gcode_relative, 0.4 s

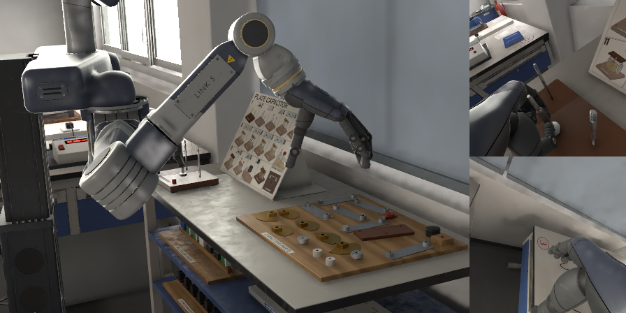R 401 -491 359, 0 0 -100, 97 -26 0, 96, tips 15 -12 123, 21 106 124, 4 106 125, -13 107 122, -28 104 102. L 328 733 55, 31 2 -95, -7 -100 -4, 1, tips 17 -34 106, 19 -54 108, 7 -45 62, -10 -43 56, -22 -41 51. Base. Camera 22 -1565 651, 20 95 -24, 97 -22 -5

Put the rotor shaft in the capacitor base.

T2 G91 G1 X0.0 Y0.0 Z0.0 A0.0 B0.0 C0.0 S19.7
T2 M100 (thumb) -1.0 11.1 -0.1
T2 M100 (index) -2.2 -15.1 -0.4
T2 M100 (middle) 0.0 1.2 5.6
T2 M100 (ring) 0.2 1.9 3.7
T2 M100 (little) -0.7 -0.3 2.3
